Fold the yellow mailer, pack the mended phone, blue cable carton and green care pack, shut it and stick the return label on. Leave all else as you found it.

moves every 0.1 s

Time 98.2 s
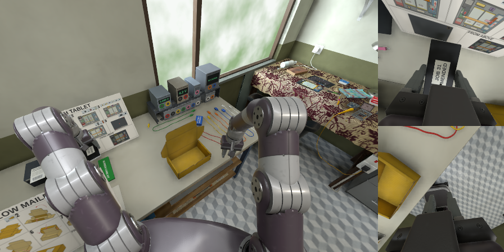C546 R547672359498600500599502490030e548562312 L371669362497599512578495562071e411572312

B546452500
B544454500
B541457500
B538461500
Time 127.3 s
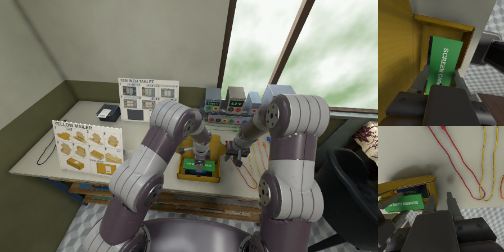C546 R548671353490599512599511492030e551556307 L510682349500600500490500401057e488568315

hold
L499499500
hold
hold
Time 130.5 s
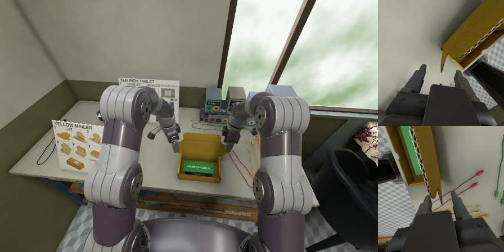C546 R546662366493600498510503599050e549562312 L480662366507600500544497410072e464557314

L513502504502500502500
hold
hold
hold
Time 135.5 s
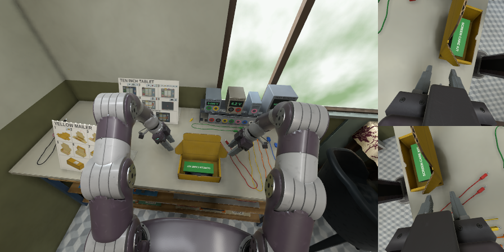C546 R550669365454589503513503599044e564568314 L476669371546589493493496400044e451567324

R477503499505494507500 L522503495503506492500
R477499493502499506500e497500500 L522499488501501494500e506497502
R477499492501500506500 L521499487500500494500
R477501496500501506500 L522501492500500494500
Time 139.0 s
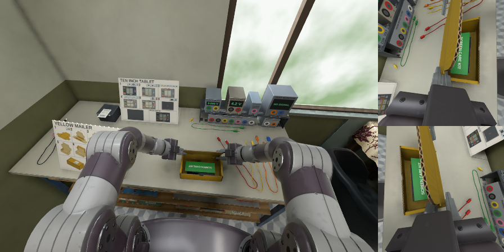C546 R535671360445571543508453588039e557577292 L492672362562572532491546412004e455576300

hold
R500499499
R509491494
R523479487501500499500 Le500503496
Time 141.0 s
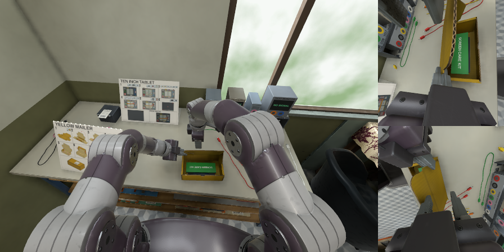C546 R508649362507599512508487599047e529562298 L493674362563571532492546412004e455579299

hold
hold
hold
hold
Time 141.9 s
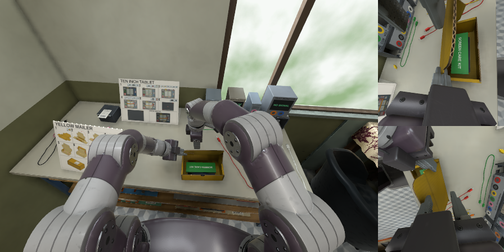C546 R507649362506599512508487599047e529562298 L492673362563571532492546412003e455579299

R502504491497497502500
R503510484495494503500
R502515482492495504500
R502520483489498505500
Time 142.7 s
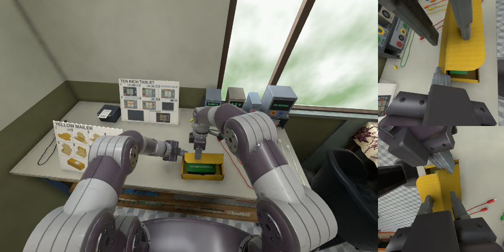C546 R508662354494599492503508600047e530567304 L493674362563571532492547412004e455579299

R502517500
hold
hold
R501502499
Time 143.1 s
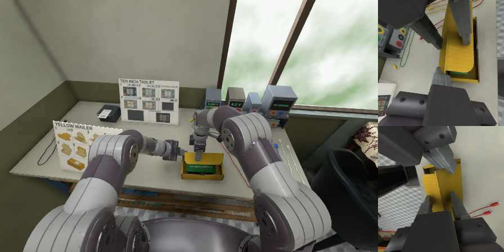C546 R508665355495599490503510599047e530570306 L493674362562571532492547412004e455579299

L500497499501500500540
hold
L500499499
hold
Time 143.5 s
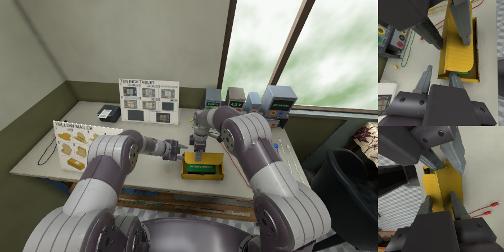C546 R508666355495599490503510599047e530570306 L493673362563571533492547412044e455579299

L498498499499499501500
L486487495497499502500
L474478493494498504500
L472486500488497508500
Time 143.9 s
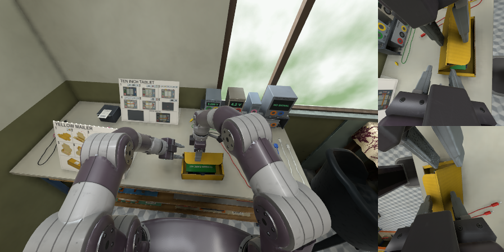C546 R508666355495599490503510599047e530570306 L487669361560574531492543410044e453574297

R501501499502500500500 L477501511482496511500
R501505497507500497500 L482511518479495513500
R501508494512500494500 L484513521480494514500
R501509492515500493500 L488517524482494513500
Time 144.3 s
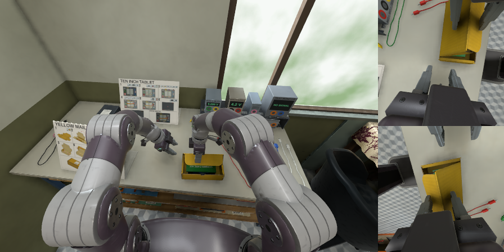C546 R508667353499600499503501600047e529568302 L478671367544589511493516401044e453572310

R501509491516501492500 L494521527484495511500
R501510491515501492500 L506528530490497508500
R500510492514501493500 L518531531
R500507494509500496500 L532530521
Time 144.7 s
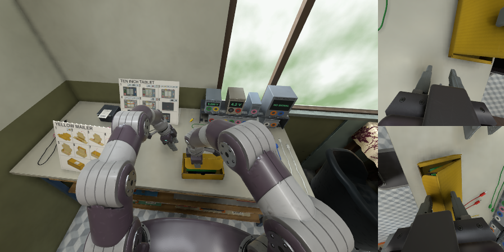C546 R508671350510597521503479598048e526566294 L480682380534594498497499400044e457585326

L542526509
L547522498
L546518491
L529510488
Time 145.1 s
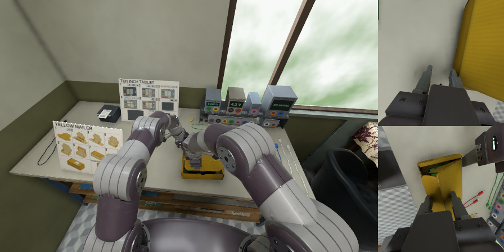C546 R508672349511597524503476597048e525566293 L496692381533594499497500400044e467593329

L511503488
R500503500501501500500 L502502491
R499507502
R500509503501500499500
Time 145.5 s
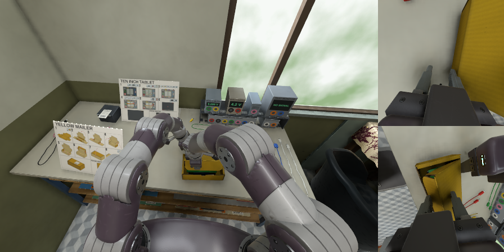C546 R508673350511596524503476597047e525567294 L500693379534594500497501400043e469593328

R501509503502500499500
hold
hold
hold
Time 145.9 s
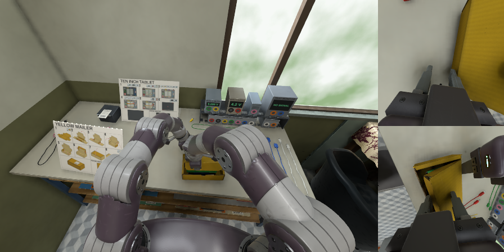C546 R508675350512596525503474597047e524569295 L500693379534594499497500400043e469593328

L484490503500499499500
L467478508500498500500
R500500500 L460472502500495503500
R500499500500500500500 L461475490499492507500
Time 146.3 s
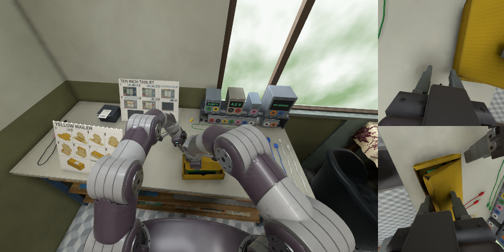C546 R508675350512596525503474597048e524569294 L489686380533595501501500400044e463587326

R501493499498499501500 L467479479499488511500
R503486498495499503500 L472482473499484514500
R503484501491499504500 L474483470501482515500
R502486504488499506500 L474484468503481514500
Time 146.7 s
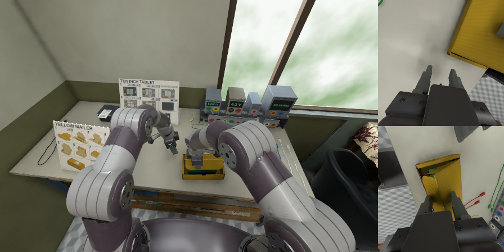C546 R509671350508598518502482598047e526566296 L476678370515599506522503403044e461573316

R501488507486499507500 L474485467505481514500
R501489509486500507500 L475485466507481513500
R500489509486500507500 L479486465510481511500
R500489508487500506500 L483488463512482508500
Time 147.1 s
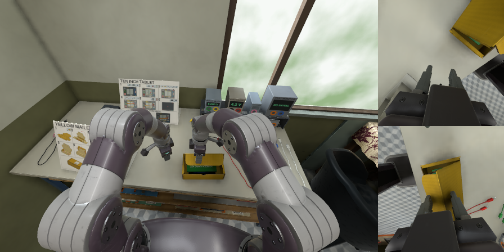C546 R509666353498600497502503600047e529567303 L466672357494598519547519414044e461562301

R500493505492500504500 L491491464513485505500e499490457
Re501503505 L498495467513487502500e500495462
L505498471512488500500e502495473
L512501475512489497500e506493485
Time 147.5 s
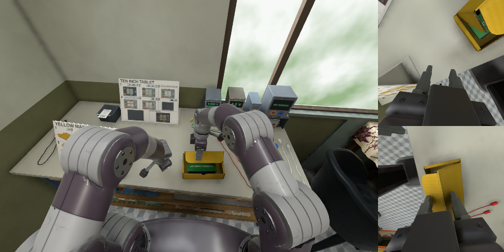C546 R509664355494599489502511599047e530568307 L464669343485592535562537430044e461559284

R501500501 L517503478512490494500e508493492
L524505480512490491500e512497496
L532507483513489488500e516503497
L539508486513488485500e520509498
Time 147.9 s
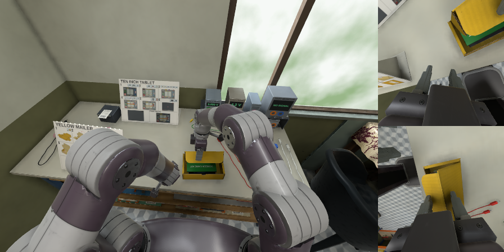C546 R509665355495599490502511599047e530569307 L474671335488586549575540448044e466558282

Re500500499 L542509491513488483500e520514497
Re500498500 L543508497512488482500e522517498
L543509502511487482500
L543508507510487482500
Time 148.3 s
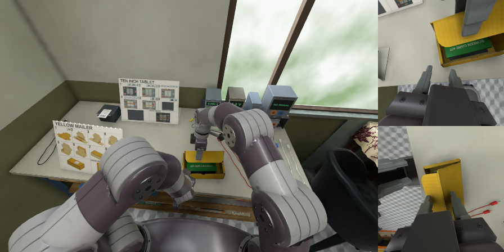C546 R509664355495599490502510599047e530567307 L492674333497577563591528470044e476564281

L542508511509486482500
L540508514509486482500
L539507517509486483500
L532505515507488486500
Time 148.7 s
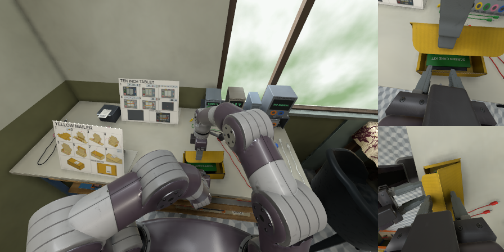C546 R509664355494599490502511599047e530567307 L507678338501569572599510490044e485575282

L517502508504494492500
hold
L499499500500500499500
hold
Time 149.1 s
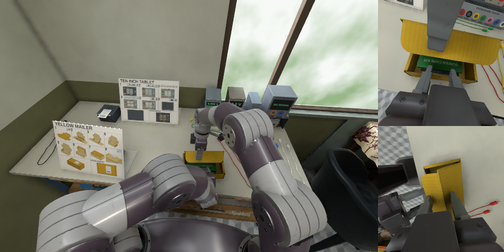C546 R509664355494599490502511599047e530567307 L513679341501566576600500498044e487578282

hold
L500506507501499500500
L501512514502499500500
L501515517502499500500
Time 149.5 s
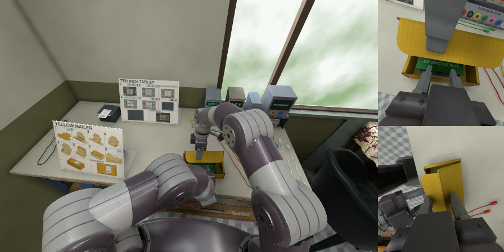C546 R509664355495599490502510599047e530567307 L513682345501565576600500499044e488581285

L501515517502499499500
L500514517502499499500
L500513515
L500511509
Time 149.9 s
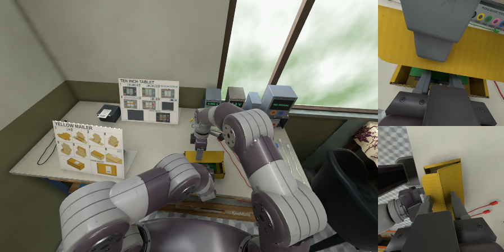C546 R509664355495599490502511599047e530567307 L513687351500563577600500500044e490588289

L500507503
hold
L499501499
L499501499
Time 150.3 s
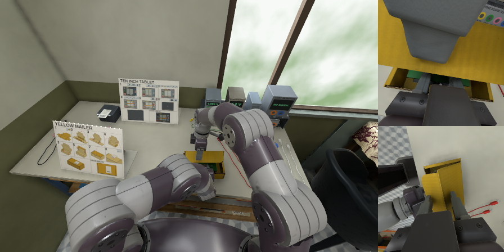C546 R509664355495599490502510599047e530567307 L513690353500563578600500500044e491590291

hold
L500501499
L502501499
L505501499
L506501499
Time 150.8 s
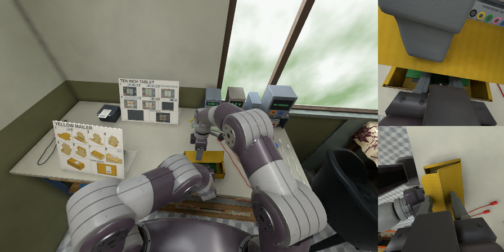C546 R509664355495599490502511599047e530568307 L515690353500563578600500500044e492590290

L506501499
hold
hold
hold
L500502500
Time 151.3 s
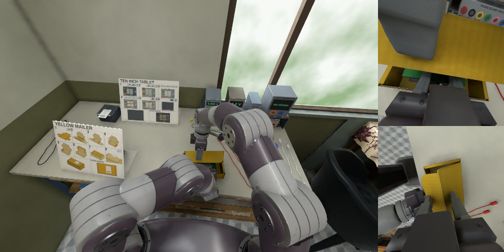C546 R509664355495599490502510599047e530568307 L516690353500563578600500500044e492591290

L500503500
hold
hold
L501503499
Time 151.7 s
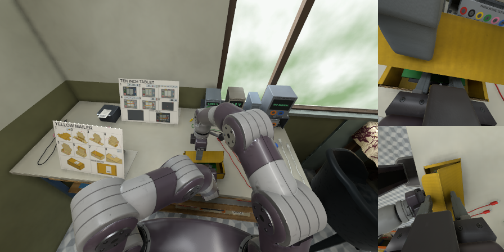C546 R509664355495599490502510599047e530567307 L516690353500562578600500500044e493591290

L504503499
L506503499
L505503499
L503503499
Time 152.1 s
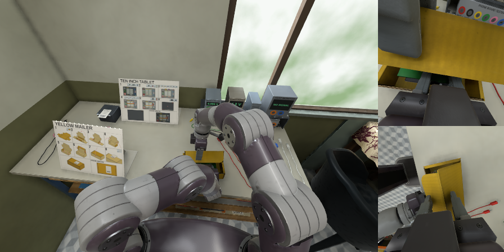C546 R509664355495599490502510599047e530568307 L519690353500562578600500500044e494591290

hold
hold
hold
L498490486499500500516
L496479474
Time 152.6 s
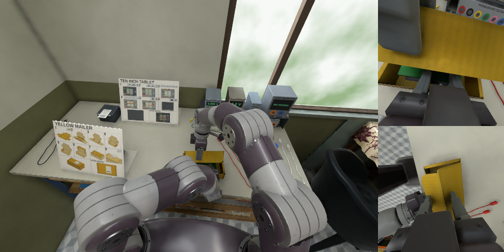C546 R509664355495599490502510599047e530568307 L519690352500563578600500500044e494590289

L486477476498500499500
L472484484496500500500
L462491494494500500500
Re500501500 L457497500494500500500e478482506
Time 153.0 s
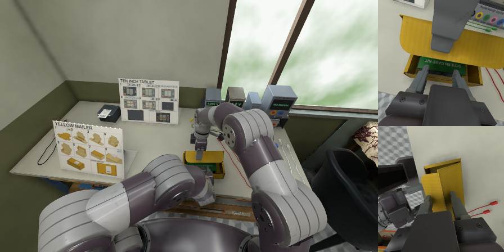C546 R509664355495599490502511599047e530567307 L509682344501567574600499499060e485580284

Re500502500 L455500503494499501500e482484511
Re500502500 L456501503494499501500e480486511
Re500502499 L456501502494500500500e477488509
Re500502499 L458500501494500500500e477490507
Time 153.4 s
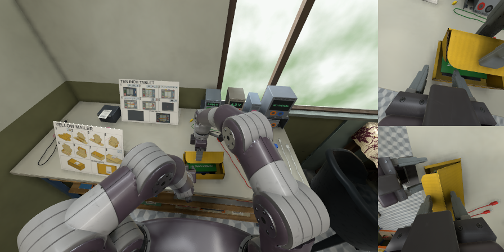C546 R509665355495599489502511599047e530569307 L490683345501573568600499499060e475575288

L473500500
L490499500499499501500
hold
hold
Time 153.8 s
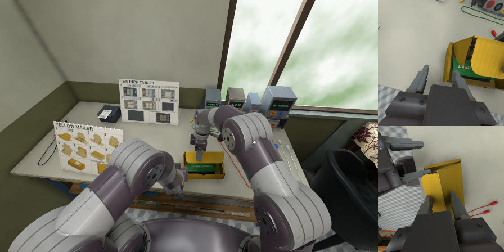C546 R509665355495599490502510599047e530570306 L484683345501576565600500500060e472573289

R500500499 L500506504
L499512509501500501500
L499514512
L500514512
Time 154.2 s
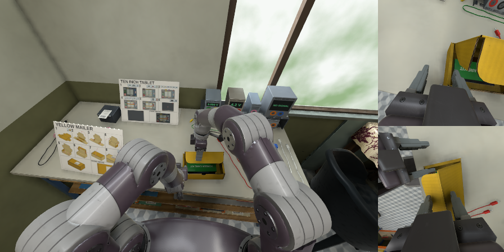C546 R509665355495599490502511599047e530570306 L483688348500575566600501500060e473578293

L500514512
L500512511
L500507506
hold
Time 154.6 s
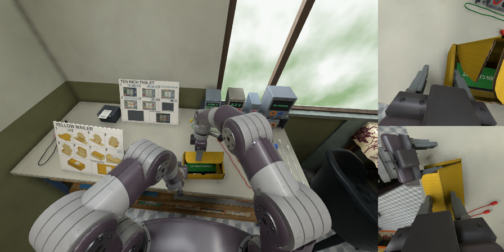C546 R509665355495599490502510599047e530570306 L483693353500575566600500500060e473583297

L503500500
L506499499
L508499499
L507499499
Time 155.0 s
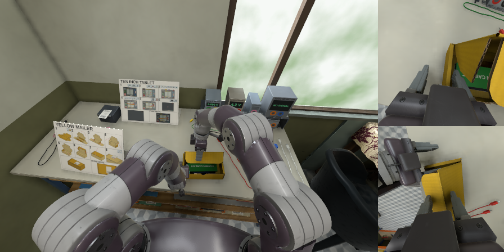C546 R509665355495599490502510599047e530570306 L485693353500575566600501500059e475583297

L505499499
hold
hold
hold
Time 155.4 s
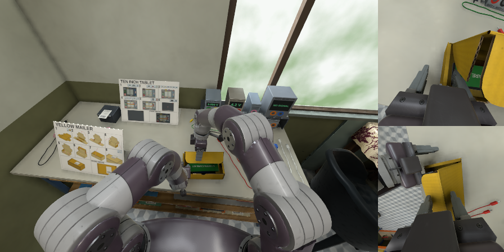C546 R509665355495599490502510599047e530570306 L487693353500575566600501500060e476583296

L500488490500500500484
L499477480
L494470474498502503500
L488469474495505506500
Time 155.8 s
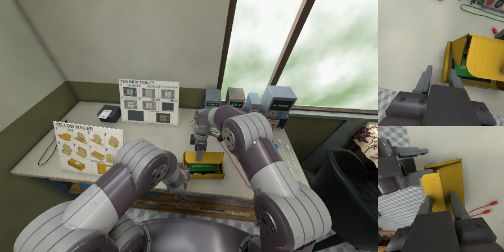C546 R509665355495599490502511599047e530570306 L485683345499577564600503497044e473575290

L481475482491509511500
L474484492488513515500
L474487501486514516500
L477486507486515517500
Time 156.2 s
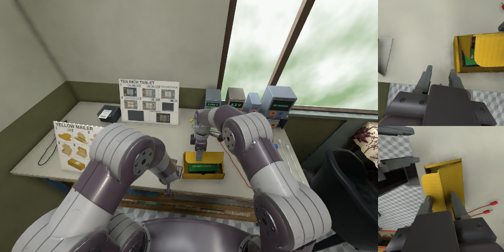C546 R509665355495599490502511599047e530570307 L476676343494586551595520477044e468562290

L481484515486516517500
L486484522487516515500
L492487526489515511500
L497491527490515508500
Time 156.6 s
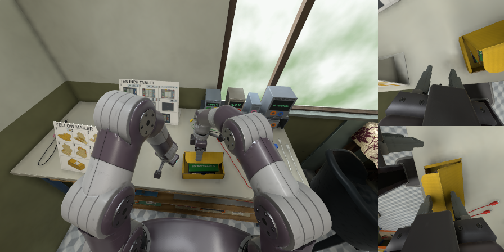C546 R509665355495599490502511599047e530570306 L471670352488592537582530451044e468553302

L499493527491515506500
L502498527493515503500
L505502528494516500500
R500501499502500500500 L507504528495518498500
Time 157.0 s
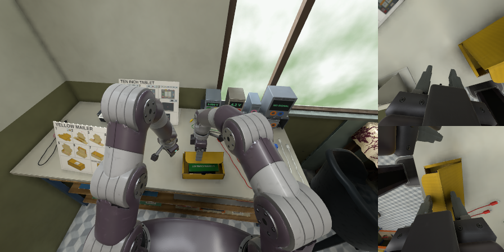C546 R509665355495599490502510599047e530569306 L472670364493596528568525431044e467554311

R501505497507500497500 L508508525495519496500
R502509495511499495500 L508511522495520495500
R502510494514499493500 L508514520495522493500
R502511494515500492500 L510517520495524491500
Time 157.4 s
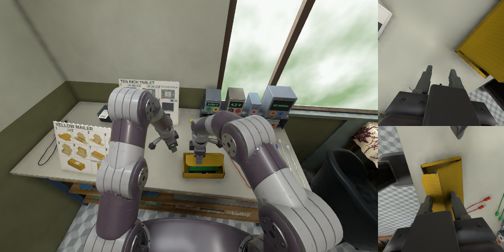C546 R510668354501600504502496600047e529567301 L475675373506597521549516414044e464561320

R501511493515500493500 L511518519496524490500
R501510492515500493500 L511517517496524490500
R500506493510500495500 L511516515496524490500
R500502496504500498500 L513517514496523490500
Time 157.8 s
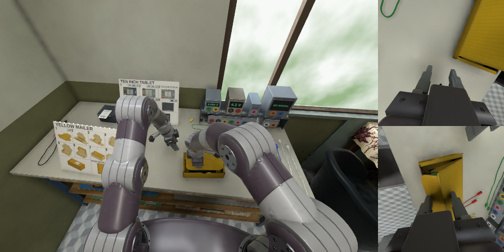C546 R510672351511597523501477597047e526567294 L479683381526596509517504402044e460574330

L523519510497518492500
L537522504499511495500
L547522497500505498500
L549519491500501499500
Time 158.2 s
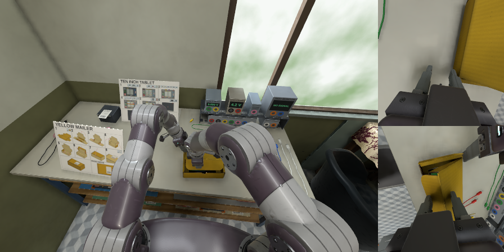C546 R510672350511597524501476597047e526567294 L493692383534594500499501400044e465586336

L534512487
L514504487
R499503501 L502501489
R499506502501501500500
